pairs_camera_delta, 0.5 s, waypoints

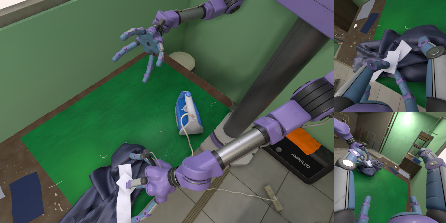R -127 -208 772, -41 80 -44, -88 -21 43, 195, tips 0 -110 179, 109 0 179, 0 109 179, -109 0 179. L -121 273 696, -78 35 53, -11 -90 43, 195, tips 0 110 179, 15 0 179, 0 -110 179, -22 0 179. Camera 810, 6 -53 -85

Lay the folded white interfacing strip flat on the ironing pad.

R: position x=+0 y=+0 z=+0 | L: position x=-3 y=+0 z=+0 rotation rx=-0.1 ry=+0.1 rz=-0.1 thumb thumb_x=+0 thumb_y=+0 thumb_z=+0 index index_x=-3 index_y=+0 index_z=+0 ring ring_x=+3 ring_y=+0 ring_z=+0
